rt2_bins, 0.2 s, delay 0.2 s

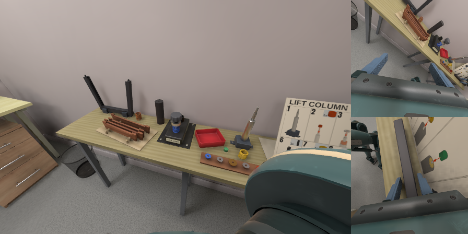R -17 -686 19, 42 39 -82, 70 -72 1, 41. L 431 281 219, 49 -62 -61, -45 -78 43, 110. Base. Head -28 34. Camera 107 -42 465, 73 -39 -56, -47 -88 0

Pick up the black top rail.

0 128 128 128 128 128 128 252 128 128 128 128 128 128 0 128 128 128 128 128
